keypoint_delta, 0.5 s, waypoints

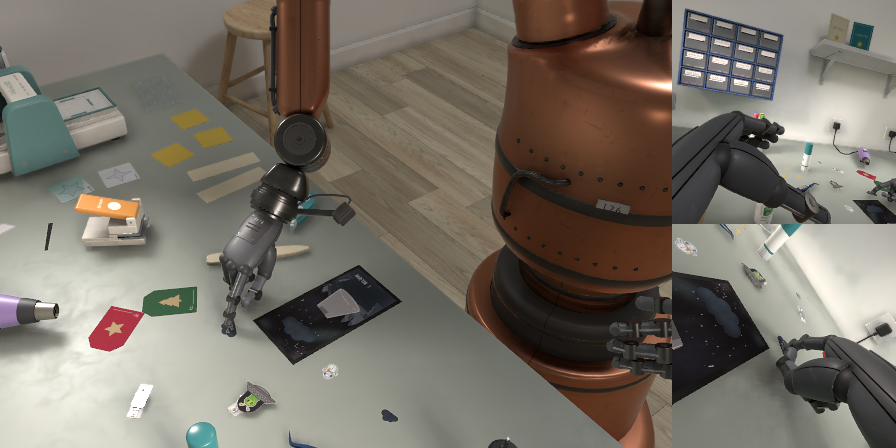R -112 646 641, -10 99 -14, -59 -17 -79, 0, tips 28 66 79, 24 93 101, 5 34 53, -8 31 49. L 269 451 424, -82 33 47, 57 36 74, 81, tips 13 10 103, 18 -89 104, 3 -89 105, -11 -90 102. Camera 643, 0 63 78, 100 0 0

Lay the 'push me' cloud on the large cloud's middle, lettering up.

R503504514503500504502501505t500500500i498487504m500500500r500500500 L500500500
